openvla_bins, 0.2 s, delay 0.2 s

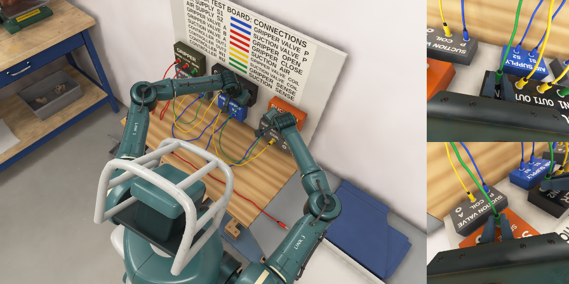R 238 -79 1169, 2 -8 100, -64 -77 -5, 13. L 122 -169 1235, 33 23 92, -74 -54 40, 13. Base. Camera 1105, -1 -59 -81

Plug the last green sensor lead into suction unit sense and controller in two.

130 126 129 128 128 128 1 130 125 129 128 128 128 0 128 128 128
